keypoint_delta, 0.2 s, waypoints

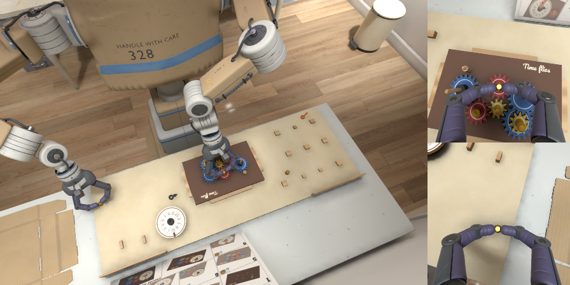R -392 808 173, 29 86 -42, -82 0 -57, 8, tips 0 -14 130, 0 11 131. L 24 784 271, 26 86 -44, -86 -1 -51, 9, tips 0 13 128, 0 -12 130. Base. Camera 1651, -2 90 44, 100 2 0

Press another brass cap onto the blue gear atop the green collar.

R500500500494501495507501504t500503498i500493497 L500501500507501506493501497t500493498i500512495 B500500500
